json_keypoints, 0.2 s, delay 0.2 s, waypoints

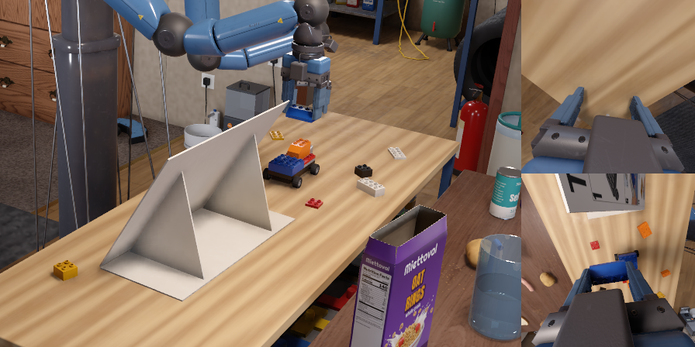R 605 76 1076, 1 0 -100, -96 -29 -1, 63. L 237 515 888, 0 0 -100, -55 -84 0, 85. Base. Camera 1798 -1266 1687, -64 66 -39, 69 72 7
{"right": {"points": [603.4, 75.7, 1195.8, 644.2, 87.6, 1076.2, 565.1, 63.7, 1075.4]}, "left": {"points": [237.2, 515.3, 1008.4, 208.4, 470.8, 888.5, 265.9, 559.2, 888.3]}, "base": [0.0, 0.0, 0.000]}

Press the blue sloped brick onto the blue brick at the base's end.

{"right": {"points": [547.5, 102.8, 1135.8, 582.8, 112.8, 1015.8, 512.4, 93.2, 1015.7]}, "left": {"points": [237.5, 515.6, 1008.4, 207.9, 471.2, 888.7, 266.5, 558.8, 888.1]}, "base": [0.0, -0.2, 0.000]}
